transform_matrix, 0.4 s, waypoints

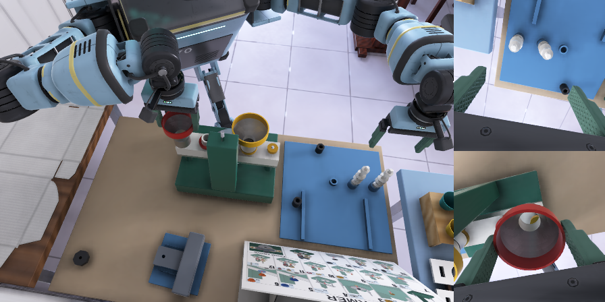R 427 -138 296, 1 0 -100, -50 -86 0, 77. L 656 363 231, 2 -1 -100, -50 -86 0, 104. Base. Camera 859 -180 871, -47 18 -86, 38 93 -1
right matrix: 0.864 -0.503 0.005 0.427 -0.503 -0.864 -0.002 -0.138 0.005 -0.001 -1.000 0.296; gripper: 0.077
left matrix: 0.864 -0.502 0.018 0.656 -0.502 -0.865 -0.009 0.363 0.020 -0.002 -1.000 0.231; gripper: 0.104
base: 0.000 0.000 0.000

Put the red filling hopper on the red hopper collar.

right matrix: 0.860 -0.510 0.003 0.429 -0.510 -0.860 0.004 -0.074 0.000 -0.005 -1.000 0.288; gripper: 0.068
left matrix: 0.866 -0.499 0.022 0.655 -0.499 -0.867 -0.007 0.363 0.022 -0.005 -1.000 0.231
